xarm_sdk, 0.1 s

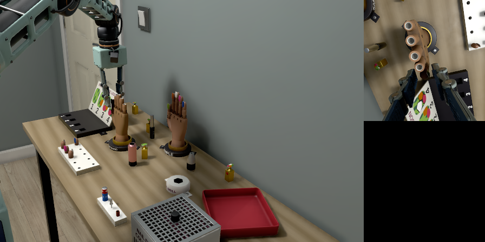R 522 457 155, 3 0 -100, -100 -2 -3, 32. Base. Camera 65 -604 575, 53 75 -40, 82 -57 3
arm.set_servo_cartesian([522.4, 457.1, 155.3, -178.4, 0.0, -88.8])
arm.set_gripper_position(195)
base.move(0.0, 0.0, 0.0)

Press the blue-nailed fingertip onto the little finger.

arm.set_servo_cartesian([523.4, 457.2, 165.3, -178.9, -0.1, -88.8])
